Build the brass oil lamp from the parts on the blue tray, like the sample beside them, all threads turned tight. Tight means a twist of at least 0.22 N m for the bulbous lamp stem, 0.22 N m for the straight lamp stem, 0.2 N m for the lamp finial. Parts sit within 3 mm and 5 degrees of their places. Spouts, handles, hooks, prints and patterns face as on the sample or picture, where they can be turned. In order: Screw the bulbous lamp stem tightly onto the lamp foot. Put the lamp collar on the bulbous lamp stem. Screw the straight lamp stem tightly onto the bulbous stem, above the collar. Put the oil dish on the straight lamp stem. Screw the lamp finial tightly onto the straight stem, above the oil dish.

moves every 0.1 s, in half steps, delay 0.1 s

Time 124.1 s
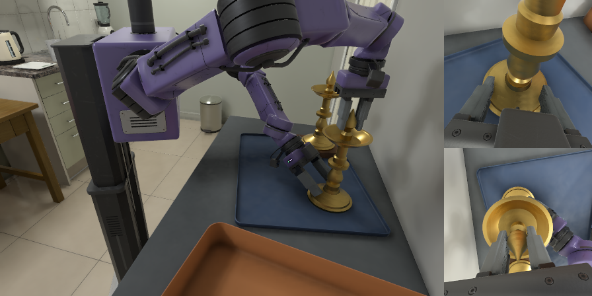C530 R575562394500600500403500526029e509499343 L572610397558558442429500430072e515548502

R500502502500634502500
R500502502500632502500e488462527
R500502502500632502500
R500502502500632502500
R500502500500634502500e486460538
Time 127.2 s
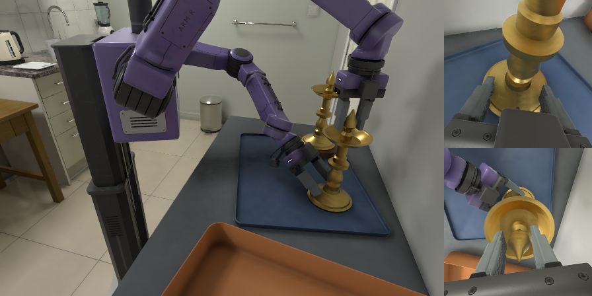C530 R575562394500600500597500524039e501478367 L572610397558558442429500430072e515548502

R502502500500370500500
R503502497502370500500
R504502499502368500500e515536448
R502502500500368500500
R502502500500370500500e517542455
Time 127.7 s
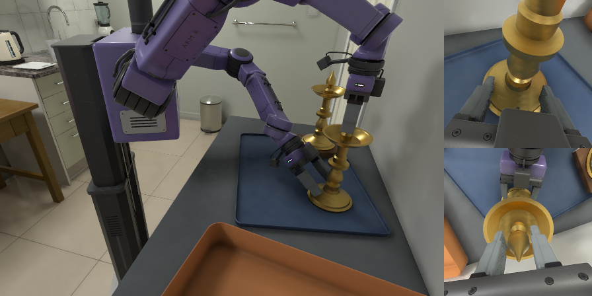C530 R575562395500600501528499596039e505486354 L572610397558558442429500430072e515548502

R502502500500370500500
R502502500500370500500e516544462
R502502500500368500500
R502502500500368500500
R504502499500370500500e513540475
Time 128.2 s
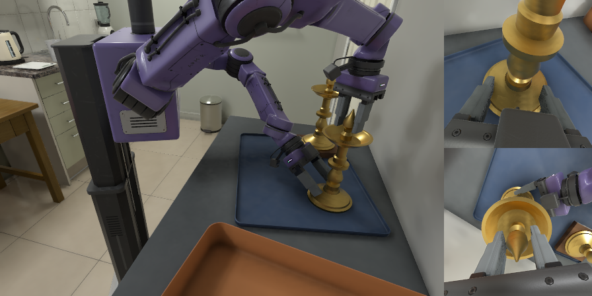C530 R575562395500600500431500572039e508495346 L572610397558558442429500430072e515548502

R504500499500370500500
R502502500500370500500
R502502500500368500500e510538481
R502502500500368500500
R502502498500368500500
